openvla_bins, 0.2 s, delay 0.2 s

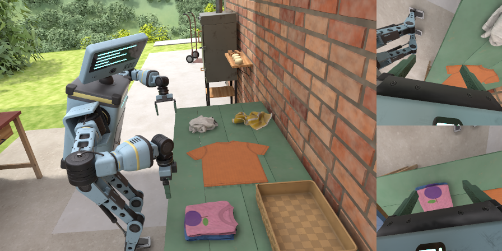R -83 260 1186, 9 89 45, -4 -44 90, 110. L -145 -87 1860, 14 99 9, 99 -14 8, 110. Base. Camera 1717, -9 -89 -45

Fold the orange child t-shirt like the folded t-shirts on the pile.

128 128 128 128 128 128 255 128 128 128 128 128 128 255 129 121 127
